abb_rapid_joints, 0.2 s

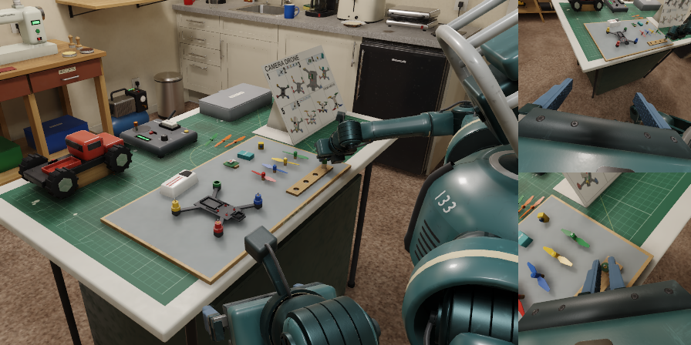R joints 45 80 -58 104 -147 71 86, 484 -545 58, 46 -55 -69, -77 -64 0, 15. L joints -8 57 58 143 -71 90 -2, 303 282 268, 59 -56 -58, -69 -72 -1, 110. Torso joints 325. Base. Camera 126 634 674, 39 -78 -48, -89 -45 1
T_ROB_R: MoveAbsJ [45.4,79.6,-57.8,104.5,-146.8,71.4,85.6], vmax, fine, tool0;
T_ROB_R: g_MoveTo 14.5;
T_ROB_L: MoveAbsJ [-8.2,56.9,57.6,142.9,-71.5,89.6,-1.9], vmax, fine, tool0;
T_ROB_L: g_MoveTo 110.0;
Set_torso [324.7];
Set_base [0.0,0.0,0.0];

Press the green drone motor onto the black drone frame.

T_ROB_R: MoveAbsJ [46.7,79.9,-56.8,105.5,-145.2,71.3,82.0], vmax, fine, tool0;
T_ROB_R: g_MoveTo 0.0;
Set_base [0.0,-0.2,0.0];
